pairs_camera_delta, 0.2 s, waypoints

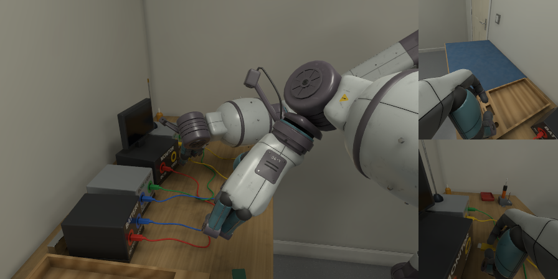R -75 72 1124, -32 72 62, 50 -42 76, 3, tips 24 41 133, 27 72 136, 9 56 79. L 9 124 539, -44 59 68, 34 -59 73, 10, tips 24 -37 134, 26 -80 135, 9 -55 93. Base. Camera 594, -3 -90 -43

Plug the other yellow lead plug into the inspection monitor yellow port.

R: position x=-3 y=-1 z=+1 rotation rx=+0.0 ry=-0.1 rz=-0.5 grip=-3 thumb thumb_x=+4 thumb_y=+24 thumb_z=-13 index index_x=+5 index_y=-23 index_z=-15 middle middle_x=+0 middle_y=+0 middle_z=+0 | L: position x=+0 y=+0 z=+0 grip=-1 thumb thumb_x=+0 thumb_y=+0 thumb_z=+0 index index_x=+0 index_y=+0 index_z=+0 middle middle_x=+0 middle_y=+0 middle_z=+0 | base forward=+0 left=+0 turn_left=+0.0
